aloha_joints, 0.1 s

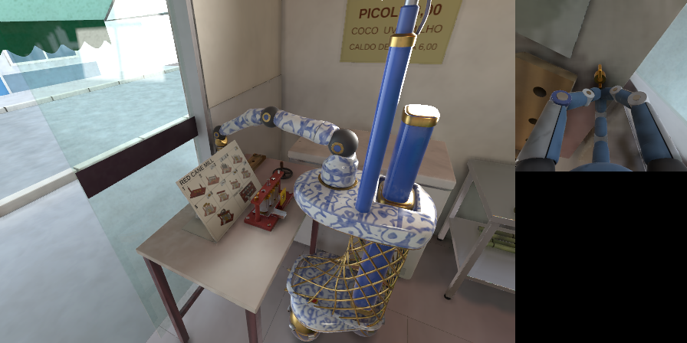R joints 12 76 17 44 -19 62 5, 693 -60 28, 0 0 -100, 100 -5 0, 0, tips 0 -8 143, 6 3 143, -6 3 142. Torso joints 591. Base. Camera -55 913 772, 41 -75 -53, -89 -46 -4
[0.202, 1.322, 0.294, 0.769, -0.325, 1.082, 0.080, 0.00, 0.000, -0.008, 0.143, 0.006, 0.003, 0.143, -0.006, 0.003, 0.142, 0.591, 0.000, 0.000, 0.000]

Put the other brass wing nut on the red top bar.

[0.198, 1.342, 0.292, 0.753, -0.325, 1.077, 0.078, 0.10, 0.000, -0.016, 0.147, 0.013, 0.008, 0.147, -0.013, 0.008, 0.147, 0.591, 0.000, 0.000, 0.000]
